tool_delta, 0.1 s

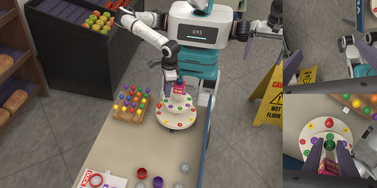R 121 852 923, 1 100 7, -10 -7 99, 31. L 530 674 942, 0 100 0, -97 0 25, 128. Base. Camera 1027, 0 68 73, 100 0 0

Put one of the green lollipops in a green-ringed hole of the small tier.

R500500496500500500509 B500500500
